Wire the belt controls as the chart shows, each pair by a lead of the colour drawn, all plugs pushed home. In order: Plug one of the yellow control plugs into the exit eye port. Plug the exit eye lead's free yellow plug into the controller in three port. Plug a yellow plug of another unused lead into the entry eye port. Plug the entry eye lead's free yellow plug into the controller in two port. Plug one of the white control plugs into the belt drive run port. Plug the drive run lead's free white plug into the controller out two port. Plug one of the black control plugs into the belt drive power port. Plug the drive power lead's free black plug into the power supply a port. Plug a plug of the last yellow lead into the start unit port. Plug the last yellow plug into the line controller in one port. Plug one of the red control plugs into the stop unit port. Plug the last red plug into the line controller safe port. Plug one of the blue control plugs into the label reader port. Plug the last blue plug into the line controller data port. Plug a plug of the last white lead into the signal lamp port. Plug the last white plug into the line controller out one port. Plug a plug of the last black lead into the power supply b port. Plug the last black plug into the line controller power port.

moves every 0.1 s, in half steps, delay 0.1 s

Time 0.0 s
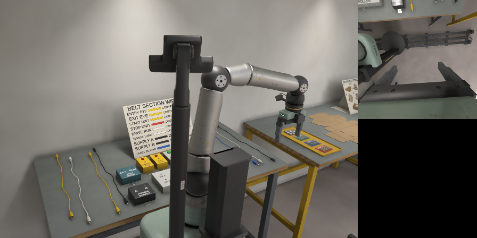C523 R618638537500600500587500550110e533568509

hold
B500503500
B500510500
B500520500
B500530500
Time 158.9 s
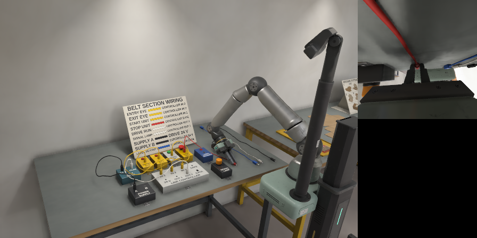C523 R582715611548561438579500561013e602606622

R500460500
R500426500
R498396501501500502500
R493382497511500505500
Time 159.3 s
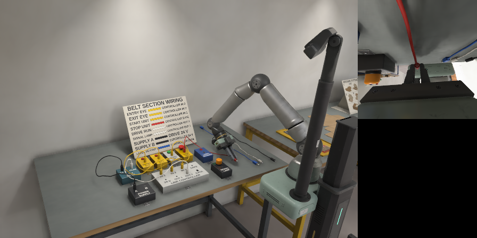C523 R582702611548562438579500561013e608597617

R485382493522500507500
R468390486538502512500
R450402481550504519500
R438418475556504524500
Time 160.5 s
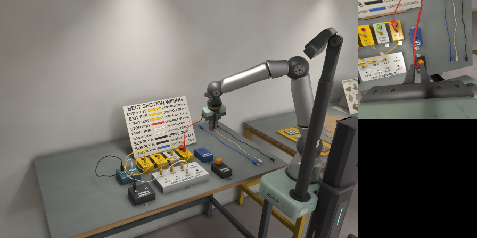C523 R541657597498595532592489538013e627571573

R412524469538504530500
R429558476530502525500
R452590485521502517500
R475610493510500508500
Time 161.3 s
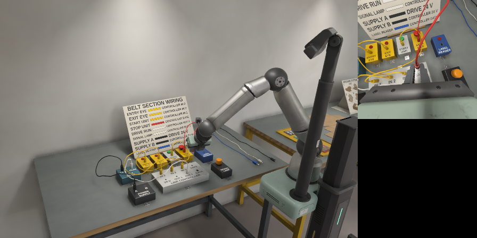C523 R522688590480579558594500533013e602584566

R503540500
R501524502
R501514502
R500506500
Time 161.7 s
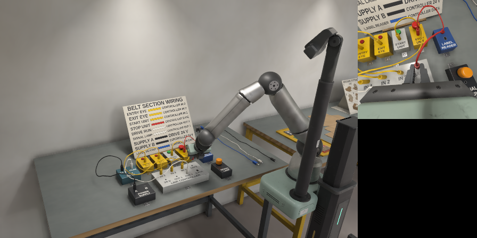C523 R523696590480579558594500533013e599586566

hold
R500502500
hold
hold
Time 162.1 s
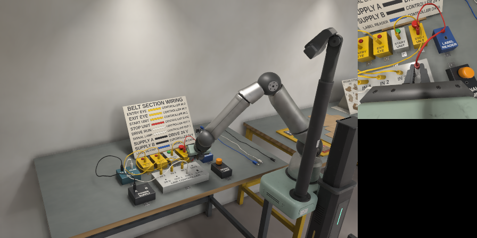C523 R523697590480579558594500533013e598587566

hold
hold
hold
R500510500503500500500
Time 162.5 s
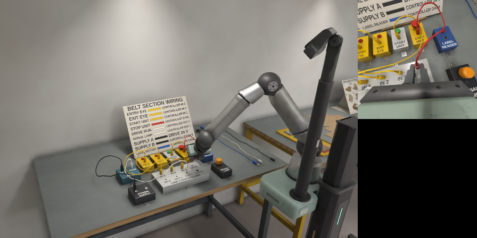C523 R523697590480579558594500533013e598587566

R500520500506500501500
R500522497
R500518500
R501516502
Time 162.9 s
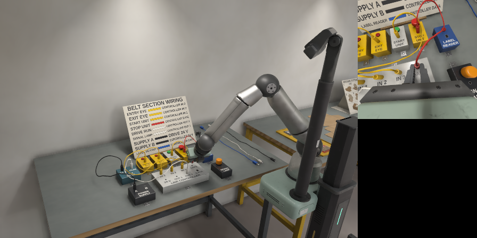C523 R523700590479577560594499533013e596589564

R500516500
R502514499
R499516498
R499520498
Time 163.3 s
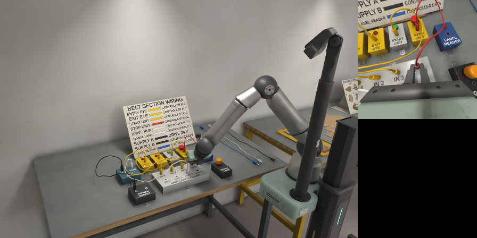C523 R523703590479577560594500533013e594590564

R499522498
R500520500
hold
R500506497
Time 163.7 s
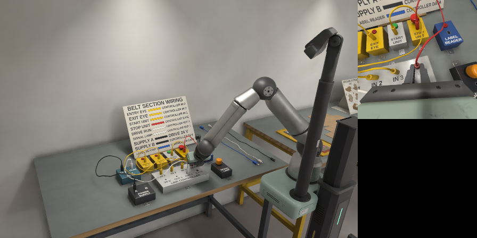C523 R523705590479577561594500533013e593591563

R500502497
R500500497
hold
hold
R500500497500500500523
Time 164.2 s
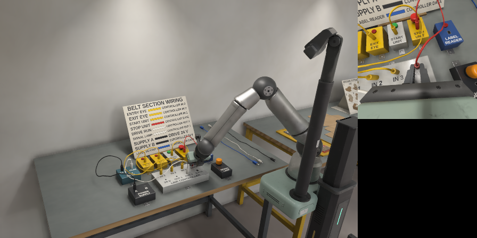C523 R523705590479577560594500533013e594591563

hold
hold
hold
R500494497
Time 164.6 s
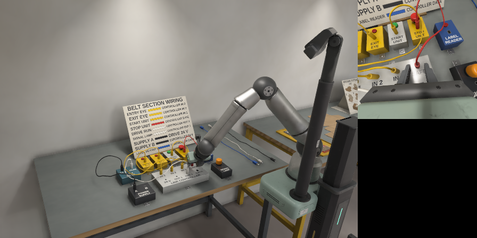C523 R523705590479577560594500533036e594591563

R505484489
R508464480
R508438473
R507418475
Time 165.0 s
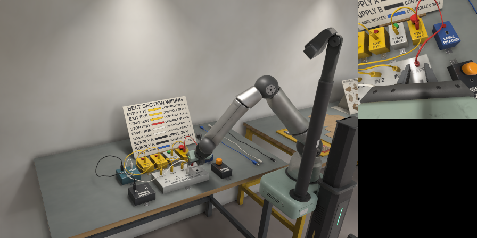C523 R524699586479577560594500533036e599587563

R505404487
R502392496
R501380502
R511386519497506500500
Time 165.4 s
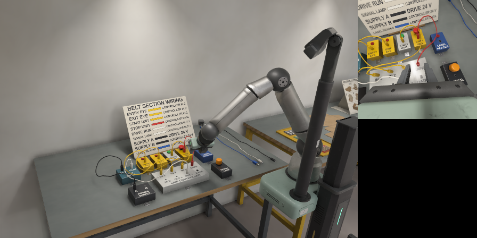C523 R525676584479577560594500533036e612578564

R528406551493516497500
R537436584485528496500
R538468603478540496500
R535490610475550496500
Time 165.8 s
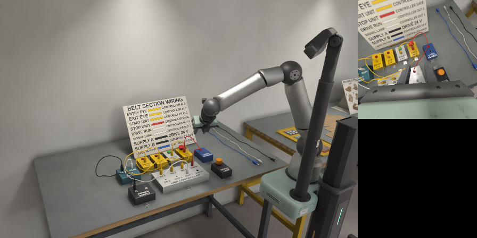C523 R531658597490583556598500518036e620574570

R531500610473556500500
R525506605471558503500
R522510602470558506500
R519512597471560511500
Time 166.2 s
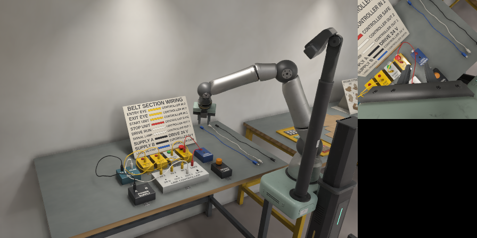C523 R538658621509593536597500475036e616577581

R517512593473560514500
R514514590474558516500
R513516588475558520500
R512516587479560522500
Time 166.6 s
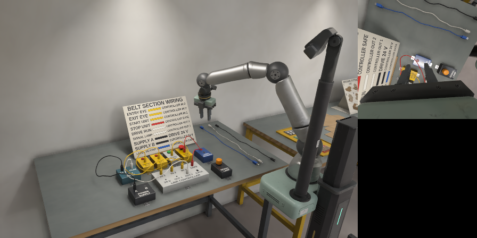C523 R541661642509599510575500434036e612582594

R511516585481560525500
R508518585485558528500
R509520586488558528500e520510549
R508520585492558530500
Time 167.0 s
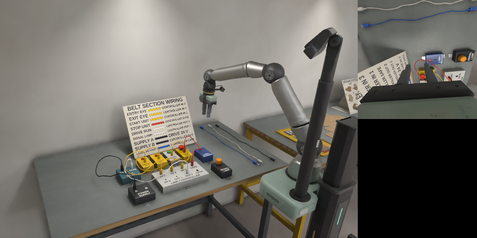C523 R543665661491600496538500407036e615585605

R508522587496560532500
R507524586499560533500
R506526589500558532500
R506528591505558531500
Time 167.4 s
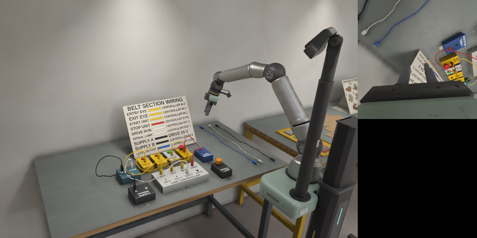C523 R545670680467594503492500400036e619587612

R506532591509560530500
R504538593513560530500
R503544595517558527500
R502554597520556525500
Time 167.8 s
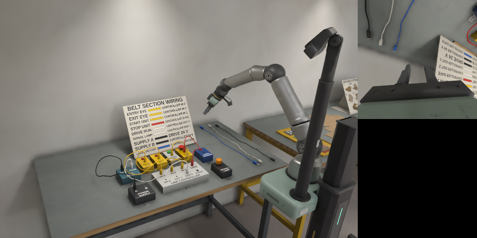C523 R546678701453584528449499414036e618590618

R500564598522556521500
R498574584521550517500
R496578564519540513500
R497570541513526508500
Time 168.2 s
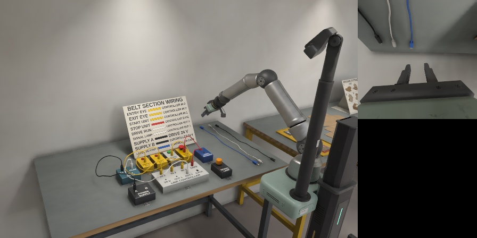C523 R547693721458571557419500441036e610602625

R495556518507512503500
R495538503
R498520501
R500508500
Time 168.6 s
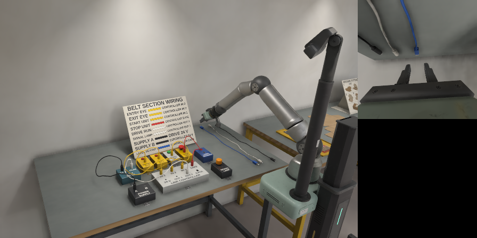C523 R547703726462567564414500449036e609608630

R499502498
hold
hold
hold
R495516506505500504490
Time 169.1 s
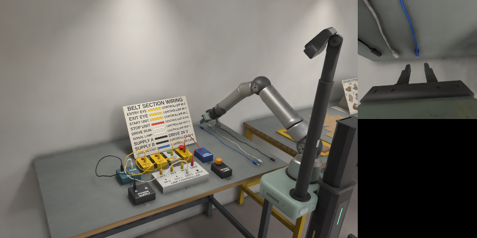C523 R546704726462567564414500448036e609608630

R489532512509500506500
R493540515509500506500
R493538507
R497532502502500503500
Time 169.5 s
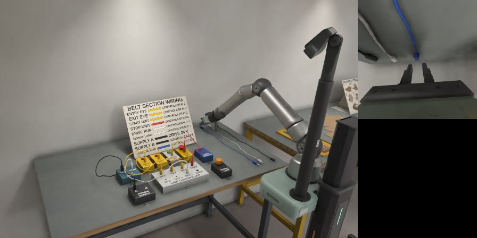C523 R545711728460562567414500448026e613615638

R497524500e504518512
R503512500e498508504
R499506498
hold
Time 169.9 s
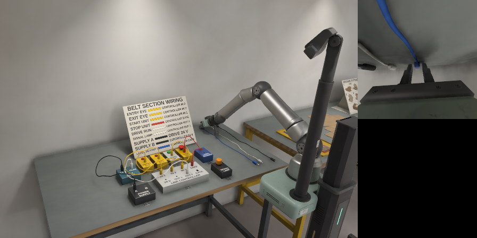C523 R545715728459561568414500448026e614617640

hold
R500498500500500500474
hold
hold
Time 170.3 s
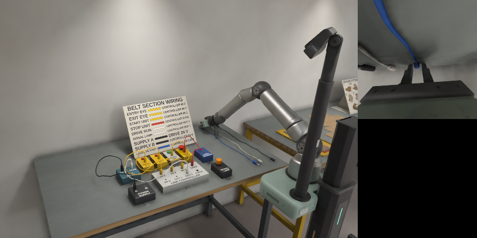C523 R544715728459561568414500448013e614617640

hold
R500498500
R502484499
R502464496499498498500
R503434483491490494500
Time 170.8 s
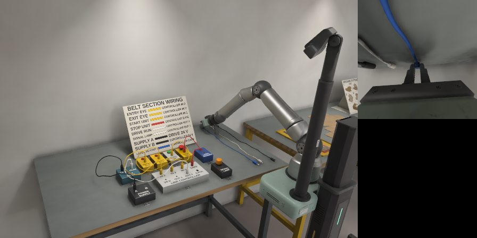C523 R545711728459562567415500448013e614614638

R504412471485482489500
R507410454480476485500
R506420439476470480500
R508428431474466477500
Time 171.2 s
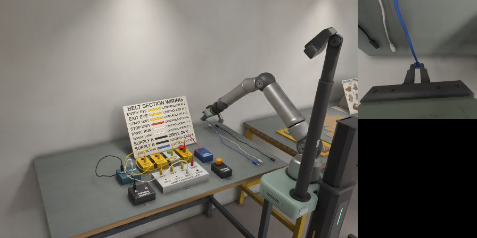C523 R546693718456575550425500433013e613599625

R508434424473464472500e502462454
R507442419474462467500
R509446415475460464500
R506450411477456460500
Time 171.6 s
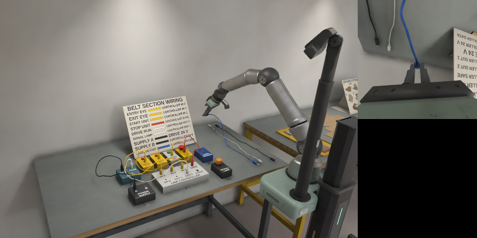C523 R547679700465591522448500415013e613592616

R504456409479454456500
R503458407482454454500
R502462406487456453500
R501464404491456453500
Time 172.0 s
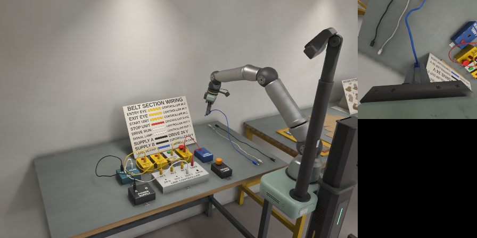C523 R548669680493600502480501402013e608592609

R499466401494454453500
R496468397498454452500
R494470394503454452500
R490474392507456454500
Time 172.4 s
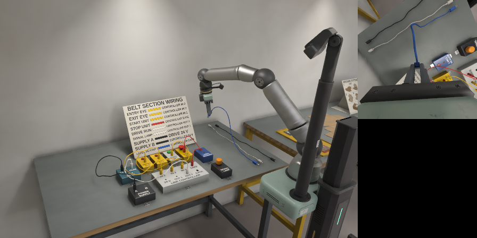C523 R548661657527596504515500401013e601591598

R486480390511458456500
R478492388512462462500
R471510393513466466500
R472548419510476476500
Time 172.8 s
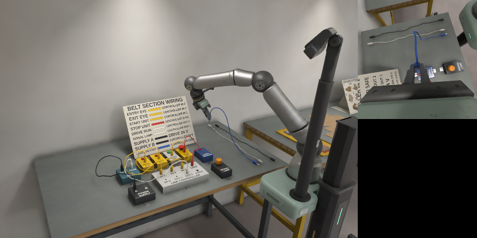C523 R544660633550583524543500410013e595591583

R476586448507486485500
R485606479503492493500
R495608493
R500594500
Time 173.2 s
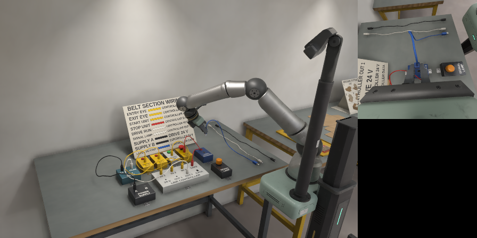C523 R541681626554579530550499413013e587599579

R500574500
R499554498
R500538500
R500522500
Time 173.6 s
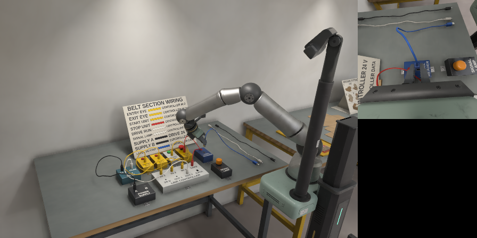C523 R541694626553579530550500413013e583604580

R500514500
hold
R500502500
R500500500
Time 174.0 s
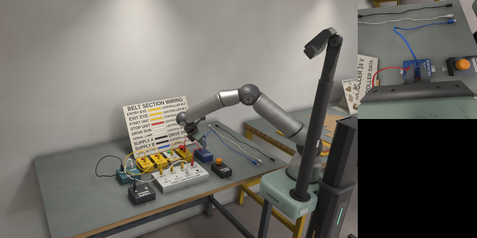C523 R540696626553579530550500413013e582604580

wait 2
R500510500
R500518500501502502500
R498520501e495508506
R500518500e496508508
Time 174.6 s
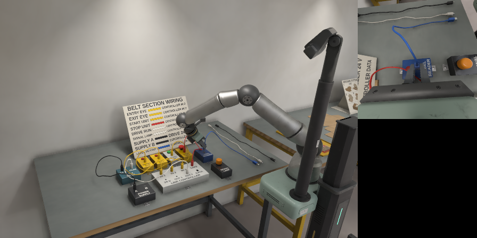C523 R540699626553579530549500413013e581606580

R500516500e495508503
R500514500e494508502
R500514500e494506502
R500516500
